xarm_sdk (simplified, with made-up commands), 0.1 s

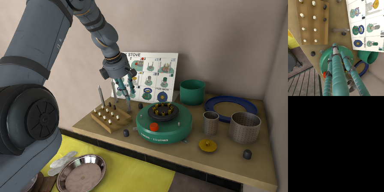R 715 163 161, 33 4 -94, 84 45 31, 35. Base. Camera 118 -268 523, 77 44 -46, 45 -89 -11
arm.set_servo_cartesian([715.3, 162.7, 161.1, 161.7, 6.4, 116.1])
arm.set_gripper_position(234)
base.move(0.0, 0.0, 0.0)

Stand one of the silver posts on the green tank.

arm.set_servo_cartesian([731.7, 168.9, 154.1, 161.5, -10.5, 92.5])
